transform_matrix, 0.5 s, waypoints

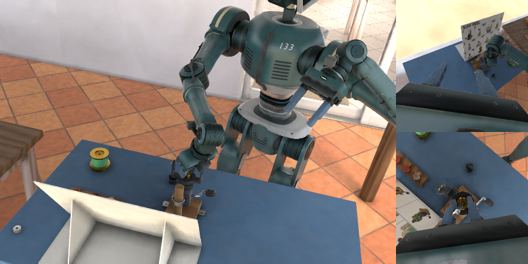R 516 7 160, -10 -40 -91, -98 20 1, 24. L 398 267 435, 69 -18 -70, -25 -97 -1, 68. Base. Camera 1300 605 970, -67 -49 -56, -63 77 9
right matrix: -0.181 -0.979 -0.096 0.516 -0.894 0.204 -0.399 0.007 0.410 0.013 -0.912 0.160; gripper: 0.024
left matrix: 0.675 -0.252 0.693 0.398 -0.180 -0.968 -0.177 0.267 0.715 -0.006 -0.699 0.435; gripper: 0.068
base: 0.000 0.000 0.000

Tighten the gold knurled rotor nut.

right matrix: -0.180 -0.979 -0.097 0.517 -0.894 0.204 -0.399 0.008 0.410 0.015 -0.912 0.160; gripper: 0.039
left matrix: 0.675 -0.252 0.693 0.398 -0.180 -0.968 -0.177 0.267 0.715 -0.005 -0.699 0.435
base: 0.001 0.000 0.000
